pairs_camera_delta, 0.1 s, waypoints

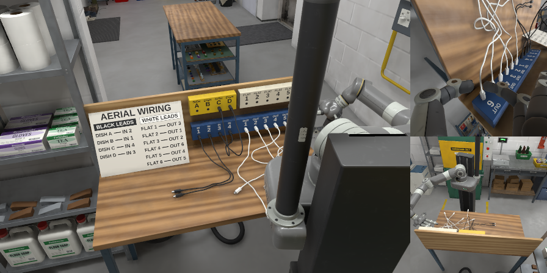R 478 -45 1446, -66 57 48, -74 -57 -35, 17, tips 0 -21 157, 30 124 157, 0 19 160, -30 125 157. Base. Camera 944, -4 -80 -59

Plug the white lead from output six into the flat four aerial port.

position x=+0 y=+20 z=-25 rotation rx=-1.0 ry=+16.1 rz=+3.0 grip=+1 thumb thumb_x=+0 thumb_y=+0 thumb_z=+0 index index_x=+0 index_y=+0 index_z=+0 middle middle_x=+0 middle_y=+0 middle_z=+0 ring ring_x=+0 ring_y=+0 ring_z=+0 | base forward=+0 left=+0 turn_left=+0.0
